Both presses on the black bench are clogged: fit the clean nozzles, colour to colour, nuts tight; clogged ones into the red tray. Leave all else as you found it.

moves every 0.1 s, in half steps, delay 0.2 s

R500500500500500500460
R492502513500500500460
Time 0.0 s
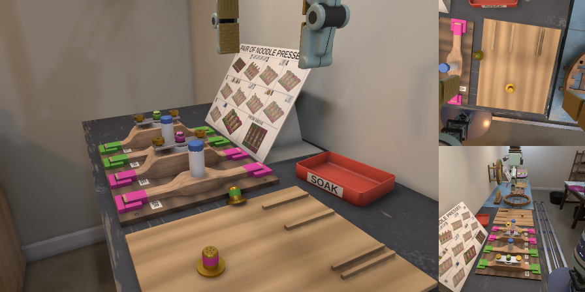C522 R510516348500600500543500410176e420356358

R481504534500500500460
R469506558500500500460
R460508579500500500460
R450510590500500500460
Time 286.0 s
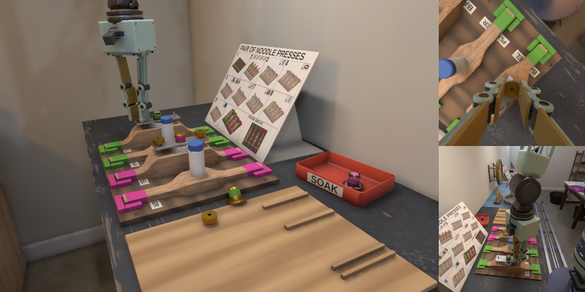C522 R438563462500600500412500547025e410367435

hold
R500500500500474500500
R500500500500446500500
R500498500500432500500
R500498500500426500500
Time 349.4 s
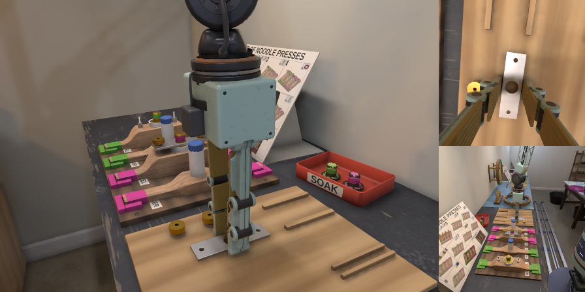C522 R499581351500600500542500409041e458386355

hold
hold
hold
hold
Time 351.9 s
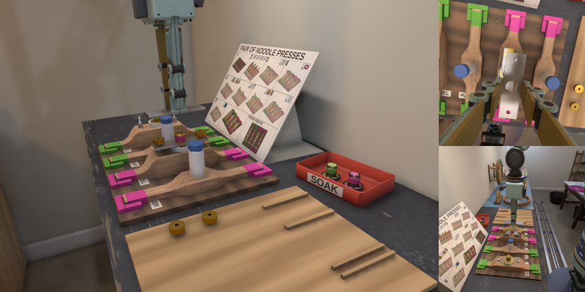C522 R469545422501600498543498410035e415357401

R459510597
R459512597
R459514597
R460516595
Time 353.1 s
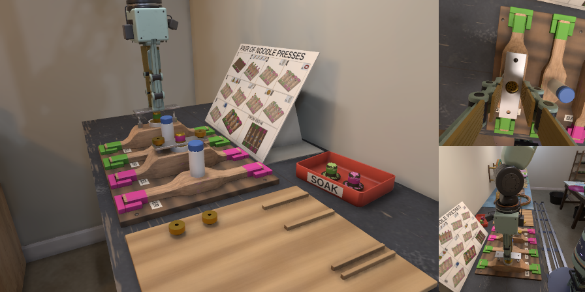C522 R450556467500600500543500410035e411366432

R500506500
R498512500
R500516500
R500514500
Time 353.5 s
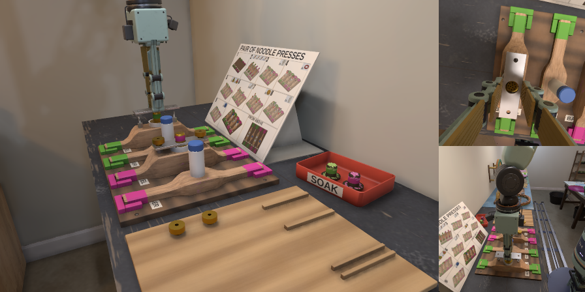C522 R450558467500600500543500410035e412367433

R500514500
R500514500
R500514500
R500512500
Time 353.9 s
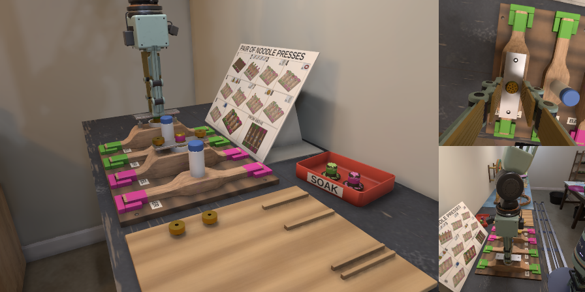C522 R450561467500600500543500410035e414369435

R500512500
R500512500
R500508500
hold
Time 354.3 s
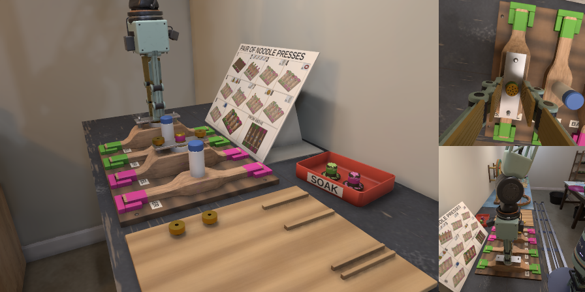C522 R450564467500600500543500410035e416371436

hold
hold
R500502500500502500510
R500502500500502500505
R500502500500500500500
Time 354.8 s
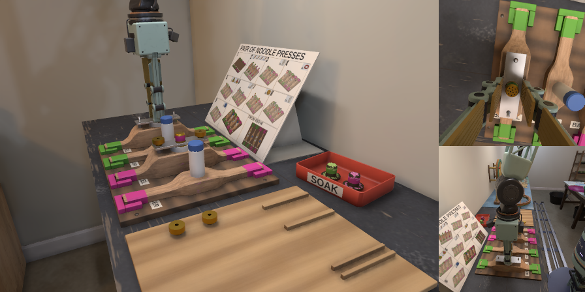C522 R450564467500600500543500410035e416371436

hold
hold
hold
R500474500
R501450494
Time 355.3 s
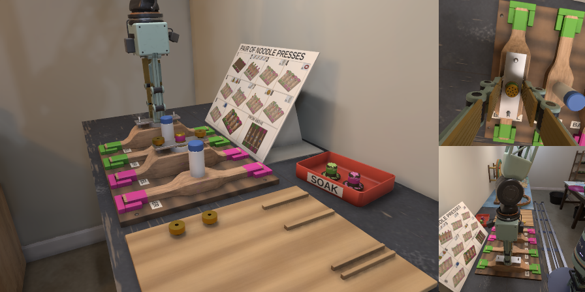C522 R450565467500600500542500409041e416371437

R507438467500496500500
R515442440500494500500
R521456414500490502500
R523472402498488502500
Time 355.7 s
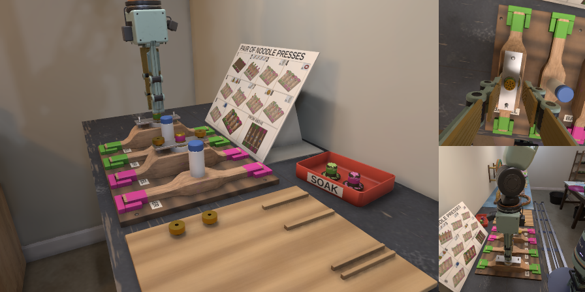C522 R451554463501600500544500410041e410363426

R527486397498486500500
R526490395498484500500
R526494393496484499500
R528500393494486499500
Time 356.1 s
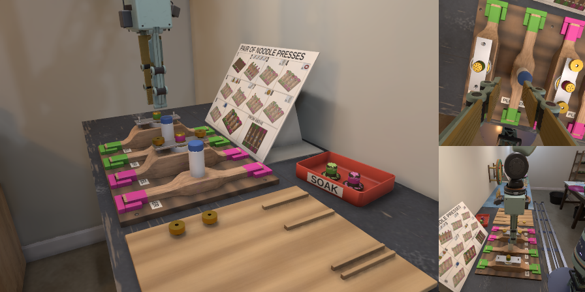C522 R456548441500600502553502415041e412358410

R526500393494486499500
R526504393496484499500
R524508394496484499500
R524512394494484499500
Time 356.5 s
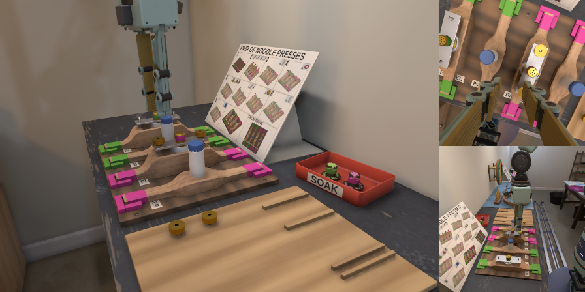C522 R462548418500600502562502422041e416356396

R526516395494486499500
R526518395494486499500
R526522395494484499500
R525528397494484499500
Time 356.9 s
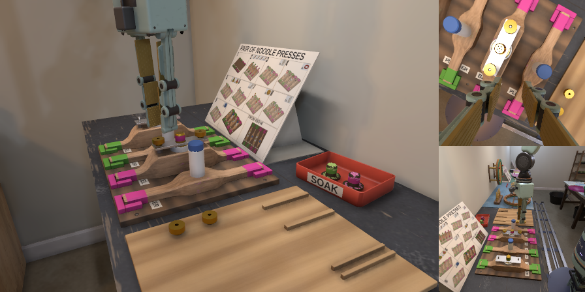C522 R467550395499600503571502430041e422358382

R523536398494486499500
R523544402494486497500
R523556410494486497500
R518564422494486499500
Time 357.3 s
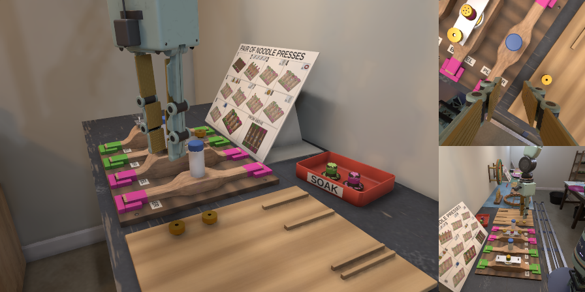C522 R473557373499600503579502438041e432363368

R512564449494490499500
R504556474494494497500
R501532490
R501512496
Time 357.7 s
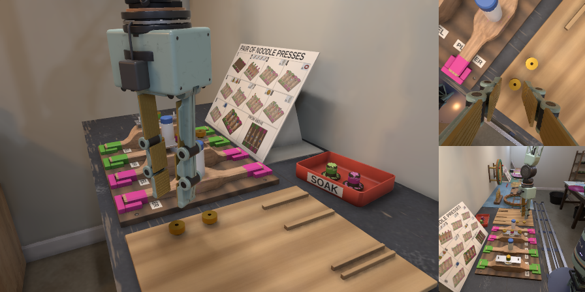C522 R476570359499600502584502446041e445373360

hold
hold
hold
hold
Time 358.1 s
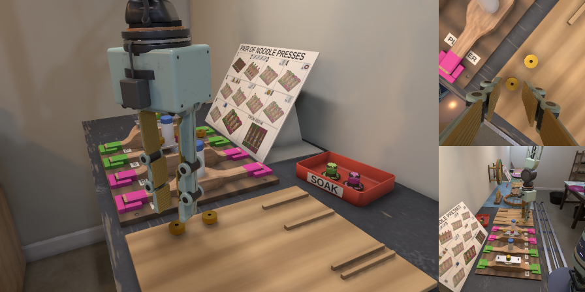C522 R476572359500600500584500446041e446374360

R500522500
R498540498
R500544498
R500532500
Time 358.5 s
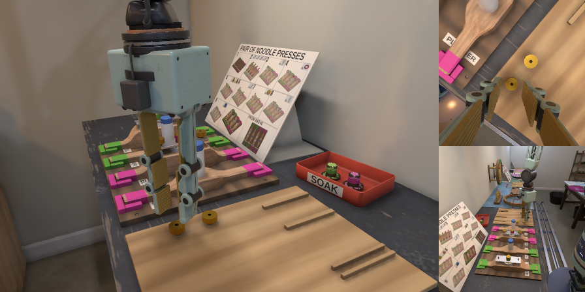C522 R476575358500600500584500446041e450377360

R500516500
R500504500
hold
R500502500500500500475
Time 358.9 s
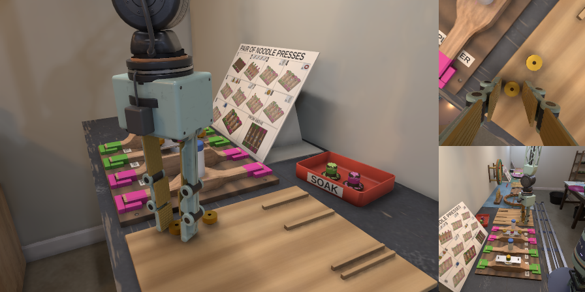C522 R476581358500600500584500446041e453381360

R500502500
hold
hold
hold
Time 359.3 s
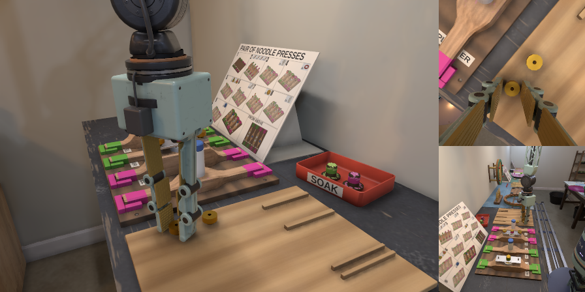C522 R476581358500600500584500446025e454381360

hold
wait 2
R500476502500496500500
R497452508500488500500
R488434529500472500500
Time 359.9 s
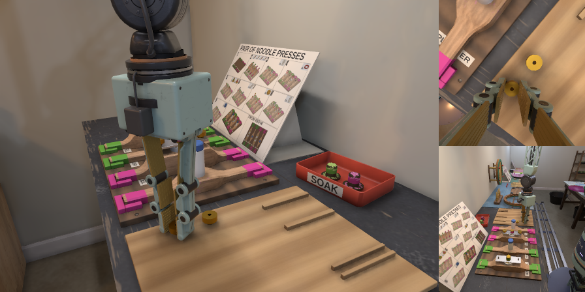C522 R476581358500600500584500447025e452379360

R482430552500454502500
R475434571500440502500
R470448582500432502500
R466460590502428502500
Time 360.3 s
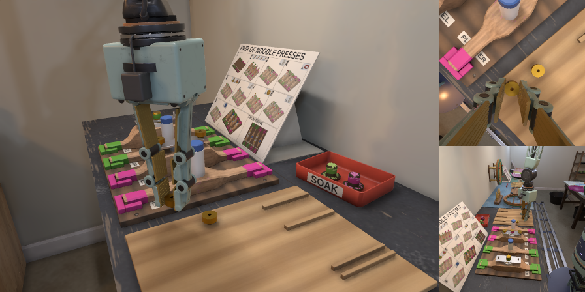C522 R473566366501600499596499471025e438367369

R466466592504428503500
R464472594503428505500
R464478596503428505500
R463480598504426503500
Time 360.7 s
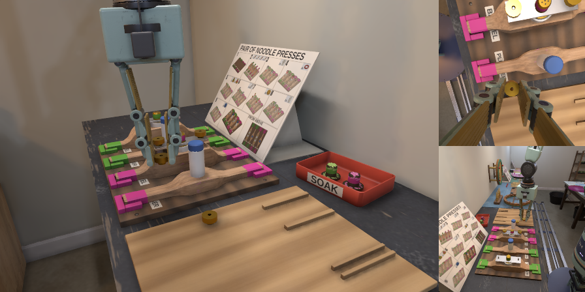C522 R466558386501600498597499525025e427361383

R463482598504426503500
R463486598504428503500
R463490600505428505500
R463492600505428505500
